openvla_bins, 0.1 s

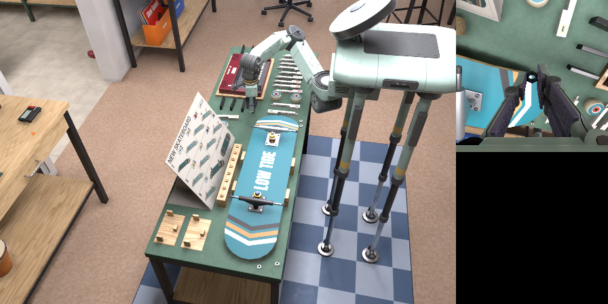R 107 -207 1876, 6 68 73, -6 -72 69, 16. Base. Camera 1346, -7 -69 -72

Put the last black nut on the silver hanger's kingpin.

133 131 112 126 118 117 0 128 128 128
